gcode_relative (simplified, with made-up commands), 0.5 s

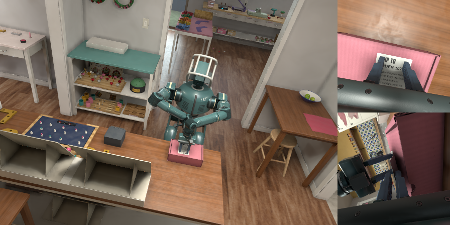R 485 -24 92, 98 4 -20, -20 1 -98, 10. L 577 -20 84, 19 0 -98, 3 -100 1, 40. Base. Camera 1743 -128 1233, -80 -3 -59, -15 98 16

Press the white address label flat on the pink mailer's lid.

T1 G91 G1 X-44.9 Y-4.2 Z1.1
T2 G91 G1 X-0.1 Y-0.8 Z6.7 A-0.1 B0.2 C0.1 S40.2
